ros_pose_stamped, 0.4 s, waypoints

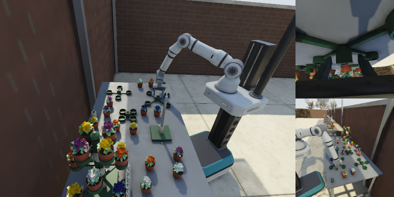R 445 -317 774, 37 67 -64, -87 48 0, 60. Base. Camera 1049 650 1506, -38 -74 -55, -91 42 7
pose: {position: {x: 0.4448, y: -0.3169, z: 0.7737}, orientation: {x: -0.460, y: 0.780, z: 0.216, w: 0.365}}
gripper: {position: 0.0604}
base: {forward: 0.0000, left: 0.0000, turn_left: 0.000}

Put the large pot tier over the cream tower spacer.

pose: {position: {x: 0.4453, y: -0.3152, z: 0.7695}, orientation: {x: -0.458, y: 0.781, z: 0.215, w: 0.366}}
gripper: {position: 0.0045}
